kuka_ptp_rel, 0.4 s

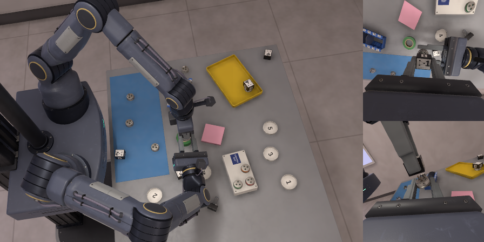R joints 30 71 17 92 53 66 41, 460 -40 148, 0 100 0, 97 0 -25, 31. L joints -35 51 -3 87 -18 54 45, 461 -47 201, 1 0 -100, 1 -100 0, 34. Torso joints 586. Base. Camera 444 -635 1326, 1 49 -87, 99 -14 -7

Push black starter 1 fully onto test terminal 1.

R: PTP_REL {A1 0.24, A2 -0.32, A3 0.07, A4 0.67, A5 -0.01, A6 -0.14, A7 -0.44}
R: GRIP(17.6)
L: PTP_REL {A1 -0.39, A2 -0.38, A3 -0.06, A4 0.58, A5 -0.08, A6 -0.21, A7 0.41}
L: GRIP(18.4)
SET_base({forward 82.6, left 24.4, turn_left -0.18})
